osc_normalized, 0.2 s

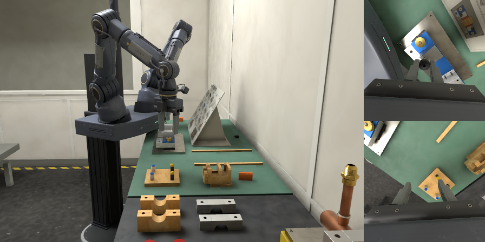R 476 -313 161, 0 0 -100, 97 -22 0, 62. L 268 7 120, 0 0 -100, 97 -25 0, 24. Base. Camera 1017 -1212 449, -46 86 -24, 88 47 0

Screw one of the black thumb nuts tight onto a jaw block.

[0.000, 0.000, 0.000, 0.000, 0.000, 0.000, -0.12, 0.004, 0.002, 0.000, 0.000, 0.000, 0.000, 1.00, 0.000, 0.000, 0.000]
